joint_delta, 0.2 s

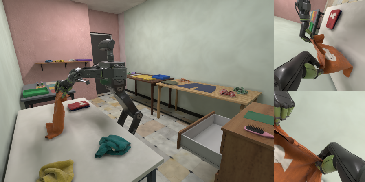R joints 75 36 -87 125 2 -77 84, 524 -39 1070, 61 13 -78, 76 18 63, 0, tips 15 37 123, 21 48 125, 3 45 124, -13 47 122, -28 49 110. L joints 101 62 -98 109 103 -43 -58, 516 187 1080, 56 0 -83, 1 100 1, 0, tips 15 -41 125, 16 -56 127, 6 -45 63, -10 -43 56, -22 -42 51. Torso joints 463. Base. Camera 634 1254 1370, -57 -77 -27, -80 60 -2

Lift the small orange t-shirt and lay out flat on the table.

R481501477533484467514500t505533483i497478488m502493495r500501500l500500500 L486529482551465520529500t505460477i510542474m500500500r500500500l500500500 B500500500
